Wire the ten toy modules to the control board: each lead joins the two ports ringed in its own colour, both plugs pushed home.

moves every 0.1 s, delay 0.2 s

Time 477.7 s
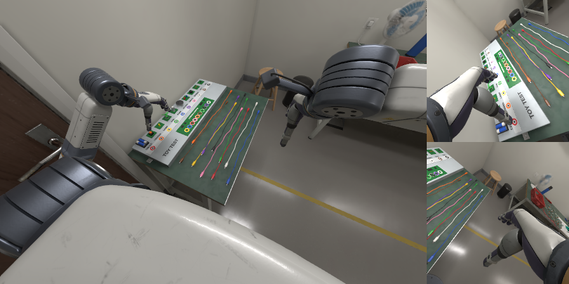C555 R549581314500600500544500590096t515488623i521606624m504606625r487607622l472604602e615538259 L443606349500600500456500410096t515512623i521394624m504394625r487393622l472396602e387610283 E526555

hold
Rm500498500
Ri498500500m500481499r500489501l500498501
Ri496500500m500456485r500458494l502476507
Ri495500500m502446462r502437467l506446496
Rm502461457r503451448l507440468
Ri498500500m502484471l505464455
Rl501490466
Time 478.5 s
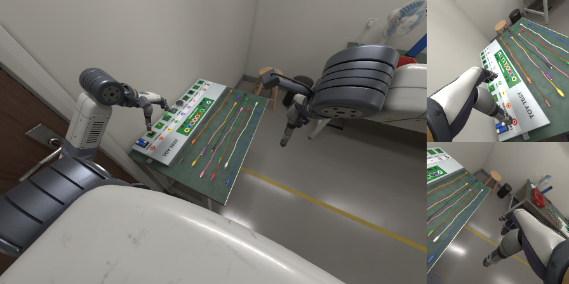C555 R549581314500600500544500590073t515488623i516604624m505547590r489542589l477548596e615538259 L443606349500600500456500410096t515512623i521394624m504394625r487393622l472396602e387610283 E526555

Rm500499494l500501485
Rt500501500i500499500m500500495r500501495
Rt500512501i500489501l500501497 L502503497499501499500
Rt500515501i500487501 L506507492497503499500
Rt500513498i500485494 L512516481493508497500
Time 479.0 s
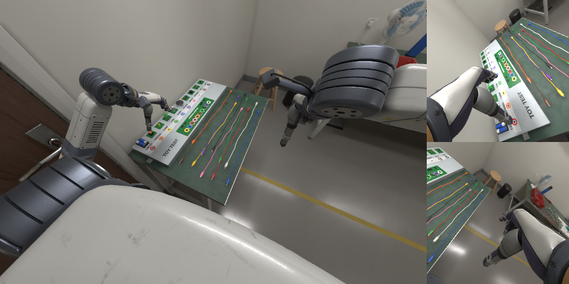C555 R549581314500600500544500590069t515489623i515604624m506544575r490540568l479539561e615538259 L443606349500600500456500410096t515512623i521394624m504394625r487393622l472396602e387610283 E526555

R500499500t500511492i500486486 L520525470488512494500
Rt501512484i501488484 L525532458484515491500
Rt501510486i501490490 L527533449481516489500
Rt500511490i501490496 L526531443478515487500e506512467
Rt501511496i501490499 L525527440475513486500e498504465
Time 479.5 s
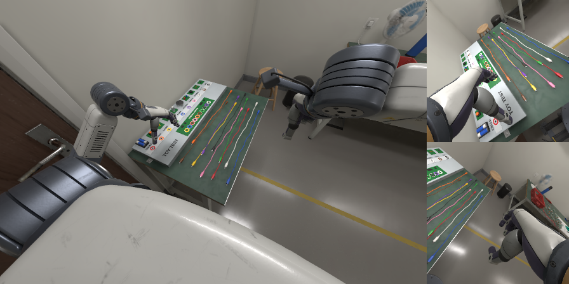C555 R549581314500600500544500590031t517514610i516577609m506544574r490540566l478539560e615538259 L452618333509597479438488422096t515512623i521394624m504394625r487393622l472396602e390616274 E526555

R500499500t501511499i501494500 L522522437472510484500e499503463
Rt501508500i501495500 L520517435469507483500
Rt499498500i500497499 L518511436466503481500
Rt500505497i502489495m500500497r500500498l501500498 L515506438462500480500e506501452
Rt500500499i500499500m501500500r499500500l501500500 L511501444459496481500e500492453
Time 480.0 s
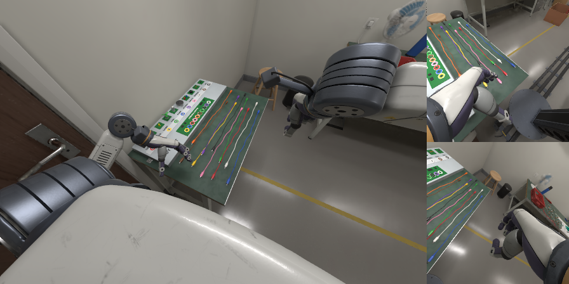C555 R549580314500600500544500590013t517527607i518566608m506544574r490540566l478539560e615537259 L464627301525572435423475442096t515512623i521394624m504394625r487393622l472396602e392620255 E526555

R500499500t501502500m500500501r500500501 L507498452458493483500e502490454
Rt501502500i500499500m500500501r500501500 L503498464458489485500
Rt501510496i502489495m500500497r500500497l500500498 L500500473458487487500
Rt500500501i500501501m500500501r500500501l500500501 L496504482457486489500
R500499500r500500501l500500501 L492509488457485490500
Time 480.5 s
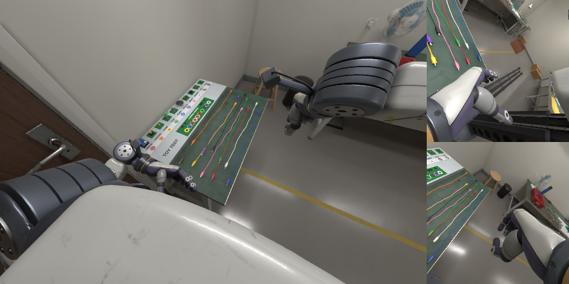C555 R549580314500600500544500590004t518532605i519559605m506543573r490540565l479539559e615537259 L467624278548505413421461454096t515512623i521394624m504394625r487393622l472396602e395616233 E526555

Rm500500502 L488516493457485491500
L484522496457485492500
L481529498457485493500
L478536498457485494500
L475544496457486494500
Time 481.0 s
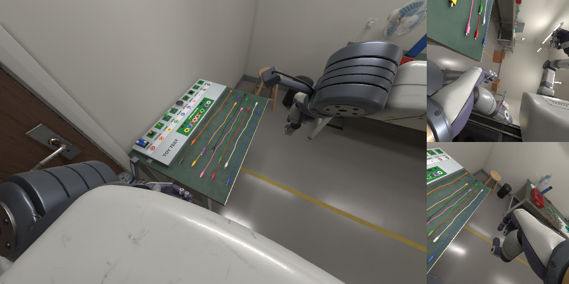C555 R549580314500600500544500590009t518529607i518564608m506543574r490540566l479539560e615537259 L462630276563443447424443469096t515512623i521394624m504394625r487393622l472396602e399612218 E526555

R500499500 L472550493458487493500
L470557490457488492500
L470561486458489492500
L472561483461491491500
L475556483466493491500
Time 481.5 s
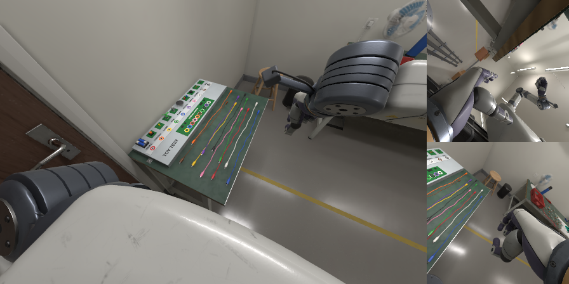C555 R549580314500600500544500590009t518529607i518564608m506543574r490540566l479539560e615537259 L448654275560421514421439497096t515512623i521394624m504394625r487393622l472396602e403613215 E526555

R500499500 L481546485472496492500
L486535489479498494500
L491523493487500496500
L495513496493500498500
L497505499497500499500
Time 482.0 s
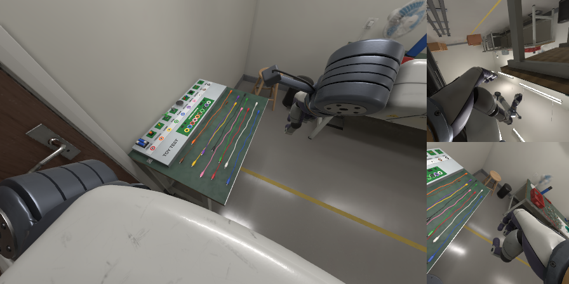C555 R549580314500600500544500590009t518529607i518564608m506543574r490540566l479539560e615537259 L439675270549429551414452515096t515512623i521394624m504394625r487393622l472396602e407620222 E526555

L499502500
hold
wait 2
R499500500500500501500
R497501499499501503500
R493504498498501508500
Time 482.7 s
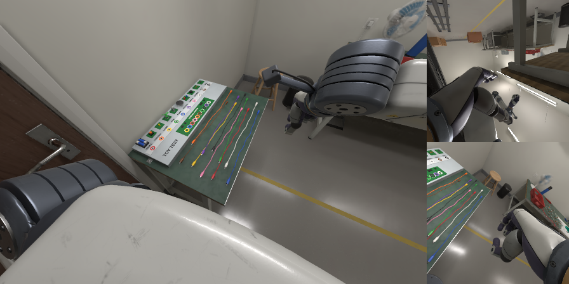C555 R549580314500600500544500590009t518529607i518564608m506543574r490540566l479539560e615537259 L438677270548430553413453516096t515512623i521394624m504394625r487393622l472396602e407621223 E526555

R487507497497503513500
R482509495496504519500e505514497
R476509493494506525500e506514495
R471508492492508531500e508519493
R467504491489511536500e508524493
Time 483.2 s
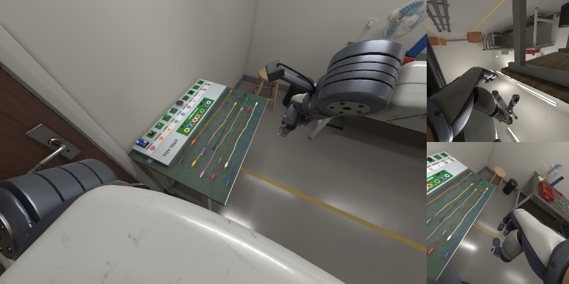C555 R543582313480598496547513587009t518529607i518564608m506543574r490540566l479539560e617542258 L438676270548430553413453516096t515512623i521394624m504394625r487393622l472396602e407621222 E526555

R464498490486514541500e509527491
R463490490483517545500e511531488
R465481492480520549500e511533485
R470472495476523552500e511536482
R479463500471525556500e509537479
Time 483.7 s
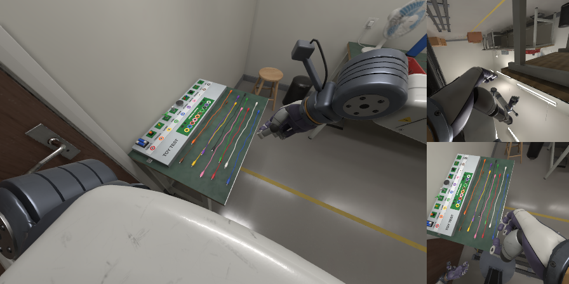C555 R524580308423563490540560569009t518529607i518564608m506543574r490540566l479539560e621555253 L438676270548430553413453516096t515512623i521394624m504394625r487393622l472396602e407621222 E526555

R490456507466527559500e510538475
R505451515462528561500e508536473
R521450523457528563500
R540454530454528565500
R558464536452527566500
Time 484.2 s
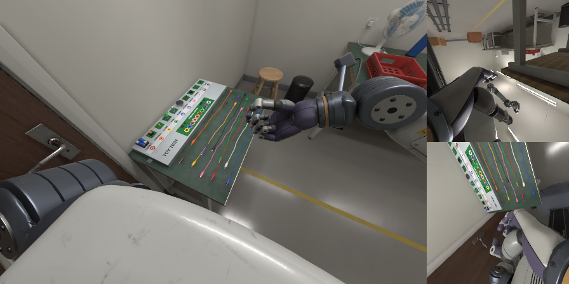C555 R517557312406475523479596518009t518529607i518564608m506543574r490540566l479539560e625572242 L438676270548430553413453516096t515512623i521394624m504394625r487393622l472396602e407621222 E526555

R575476539451526569500
R588491538452525571500
R597510534453524571500
R603527528456524571500
R603543518459525571500
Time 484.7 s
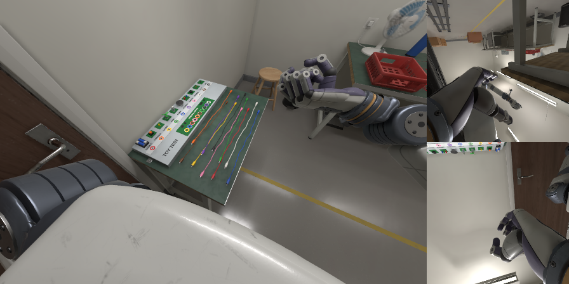C555 R553543332483453587402520492009t518529607i518564608m506543574r490540566l479539560e627585224 L438676270548430553413453516096t515512623i521394624m504394625r487393622l472396602e407621222 E526555

R601557507463526571500e497515460
R594567495467527569500
R586573484471529565500
R576576474473531562500
R564575465476532556500
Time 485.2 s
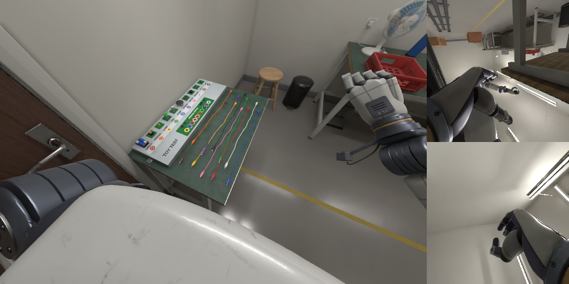C555 R602570336535532588448428546009t518529607i518564608m506543574r490540566l479539560e625591205 L438676270548430553413453516096t515512623i521394624m504394625r487393622l472396602e407621222 E526555

R553572458479533551500e498495471
R543567453481533545500
R534560452483532540500
R525553452484531534500
R519545454485529529500
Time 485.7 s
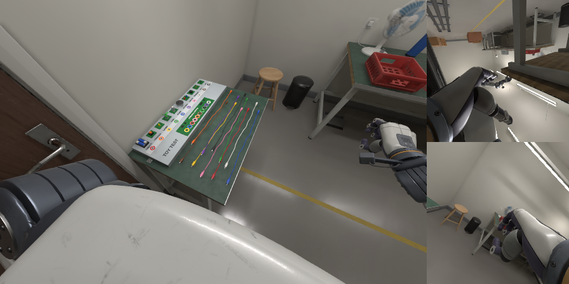C555 R628604319521581554536442573009t518529607i518564608m506543574r490540566l479539560e624590193 L438676270548430553413453516096t515512623i521394624m504394625r487393622l472396602e407621222 E526555

R513536457487525523500
R509529462489522519500
R506523468491518515500
R504517476493514511500
R502511482494510507500
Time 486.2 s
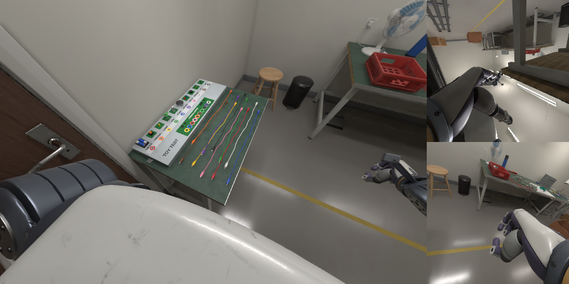C555 R635627295496596529586489550009t518529607i518564608m506543574r490540566l479539560e624585184 L438676270548430553413453516096t515512623i521394624m504394625r487393622l472396602e407621222 E526555

R501506490496506504500
hold
hold
R500500500
B500500503
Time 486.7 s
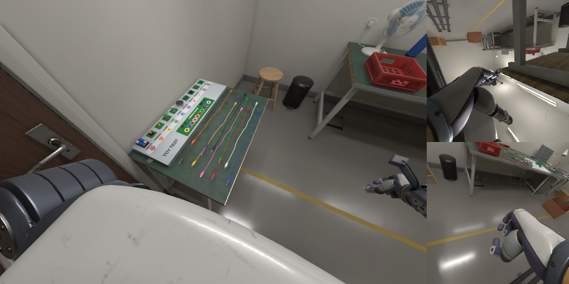C555 R636631288490597524592500539009t518529607i518564608m506543574r490540566l479539560e624585183 L438676270548430553413453516096t515512623i521394624m504394625r487393622l472396602e407621222 E526555

B500500510
B500500521
B500501532
B500501543
B500501551
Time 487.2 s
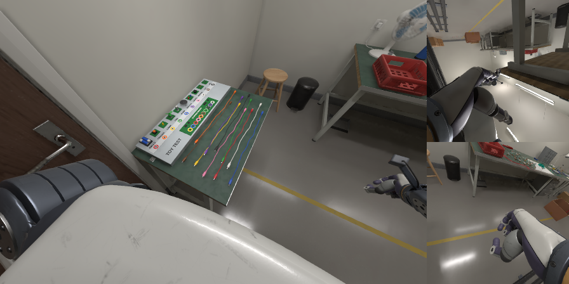C555 R636631288490597524592500539009t518529607i518564608m506543574r490540566l479539560e624585183 L438676270548430553413453516096t515512623i521394624m504394625r487393622l472396602e407621223 E526555

B500501559
B500501566
B500501572
B500501578
B501501580
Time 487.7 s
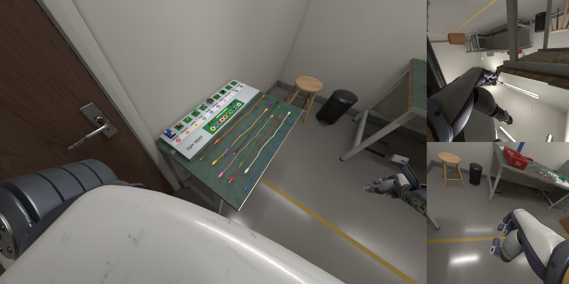C555 R636631288490597524592500539009t518529607i518564608m506543574r490540566l479539560e624585183 L438676270548430553413453516096t515512623i521394624m504394625r487393622l472396602e407621222 E526555

B501501582
B500501581
B500501580
B501501577
B501501574
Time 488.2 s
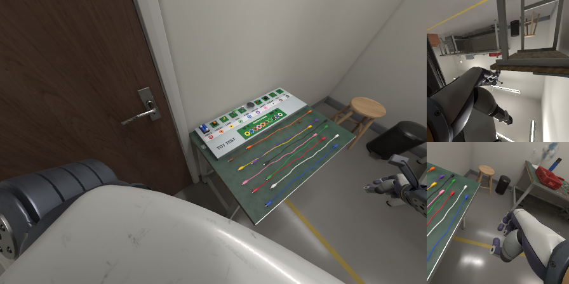C555 R636631288490597523592500539009t518529607i518564608m506543574r490540566l479539560e624585183 L438676270548430553413453516096t515512623i521394624m504394625r487393622l472396602e407621222 E526555

B500501568
B500501561
B501500554
B501500544
B500500535
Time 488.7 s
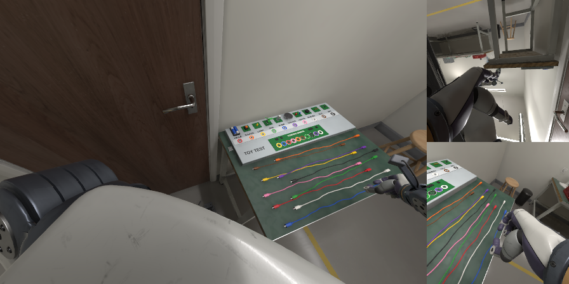C555 R636631288490597523592500539009t518529607i518564608m506543574r490540566l479539560e624585183 L438676270548430553413453516096t515512623i521394624m504394625r487393622l472396602e408621223 E526555

B500500524
B500500513
hold
hold
hold
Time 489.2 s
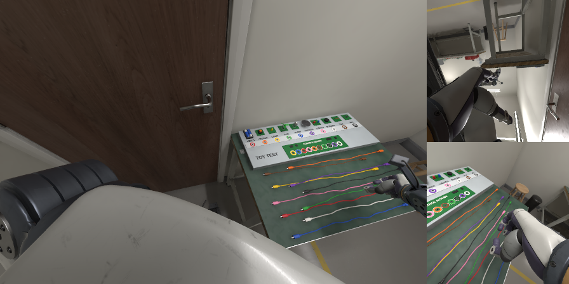C555 R636631288490597524592500539009t518529607i518564608m506543574r490540566l479539560e624585183 L438676270548430553413453516096t515512623i521394624m504394625r487393622l472396602e407621222 E526555

hold
hold
R500502500 L500502500
R500507500e500507500 L500507500e500507500
R500512500e500513500 L500512500e500512499
R500513500e500514500 L500513500e499513498
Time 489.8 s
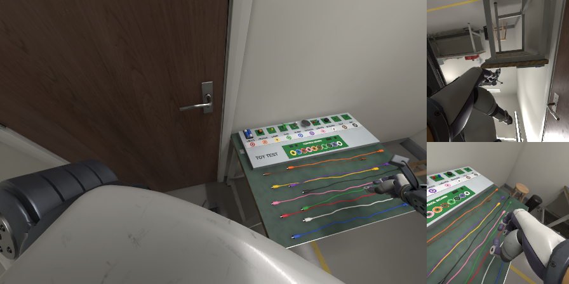C555 R636631288490597524592500539009t518529607i518564608m506543574r490540566l479539560e624585183 L438677270548430553413453516096t515512623i521394624m504394625r487393622l472396602e407621223 E526555

R500507500
hold
L500500500
hold
hold
E498500
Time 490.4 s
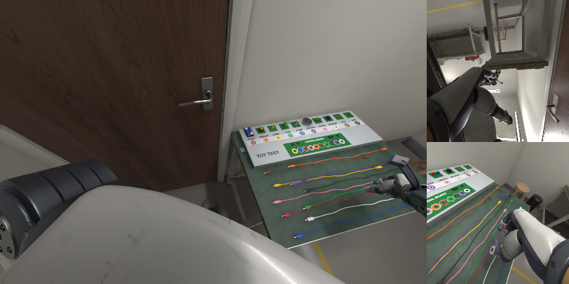C555 R636631288490597524592500539009t518529607i518564608m506543574r490540566l479539560e624584183 L438676270548430553413453516096t515512623i521394624m504394625r487393622l472396602e407621222 E526555

E483497
E455492
E420485
E388479
E367475
E360474
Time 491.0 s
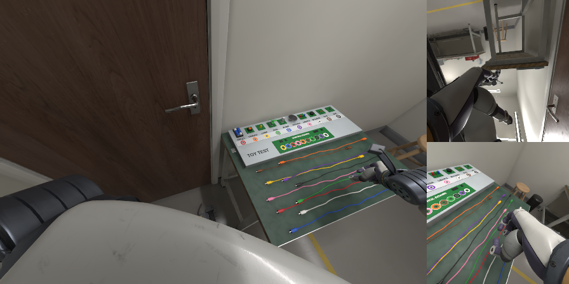C553 R621632315486597521582500557009t518529607i518564608m506543574r490540566l479539560e631585209 L431677257537430561412453499096t515512623i521394624m504394625r487393622l472396602e410622205 E514552

E368476
E391480
E426487
hold
hold
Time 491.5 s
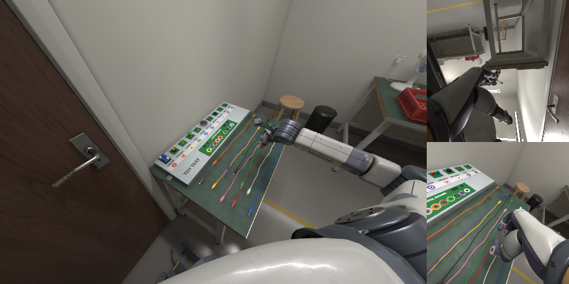C546 R541634373475597508529500596009t518529607i518564608m506543574r490540566l479539560e614588297 L428680210490430571432453444096t515512623i521394624m504394625r487393622l472396602e444624156 E476545

hold
hold
hold
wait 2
B500500494
B500500479
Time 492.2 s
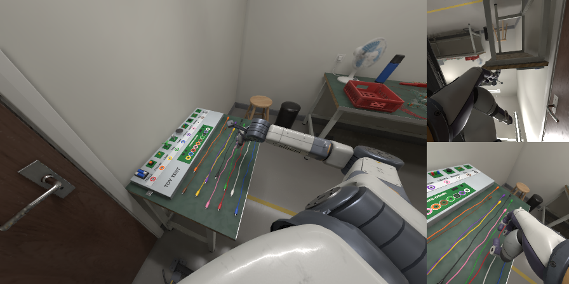C545 R527635377475597505520500598009t518529607i518564608m506543574r490540566l479539560e607588307 L430680204484430569437453438096t515512623i521394624m504394625r487393622l472396602e451625151 E470544

B500500461
B500500450
B500500450
B500500460
B500500479
